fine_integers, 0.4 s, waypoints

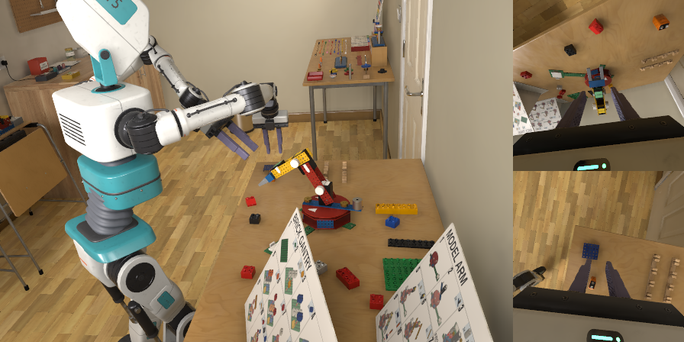R 626 -89 901, 18 17 -97, 67 -74 -1, 35. L 395 -233 1013, 32 -68 -66, 91 42 0, 60. Base. Camera -475 -1376 1607, 56 72 -42, 75 -65 -10
62618,-8874,90075,-28201,-10888,-3592,3475,39461,-23305,101258,12744,19954,-5698,5974,0,0,0

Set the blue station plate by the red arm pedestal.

62660,-5188,84709,-28217,-10906,-3641,7095,36138,-14490,108344,13028,20953,-5167,5974,-2,-5,1
